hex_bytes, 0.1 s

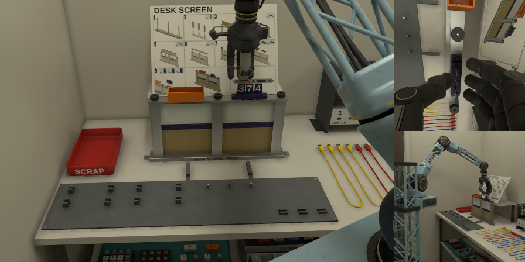R 132 465 1102, -1 99 12, -3 -12 99, 17, tips 0 -21 176, 30 19 178, 0 19 178, -30 19 178. Base. Camera 761, -1 52 86, 100 1 0

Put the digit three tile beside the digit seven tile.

81679978C81B7FB800CC78007D180080082F80080083080080082F800800800800
